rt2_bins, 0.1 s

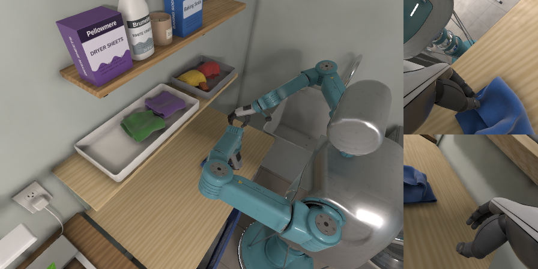R 509 -189 965, 14 7 -99, 87 46 15, 42, tips 15 18 124, 21 75 125, 4 76 125. L 443 35 906, 50 2 -87, 87 3 50, 0, tips 13 -37 126, 17 -50 125, 5 -48 126. Base. Camera 229 590 1787, 36 -56 -75, -82 -57 3

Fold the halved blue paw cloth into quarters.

0 128 128 128 128 128 128 142 128 128 128 128 128 128 128 128 128 128 125 129 128 128 128 255 128 128 128 128 128 128 128 128 128 128 128 128
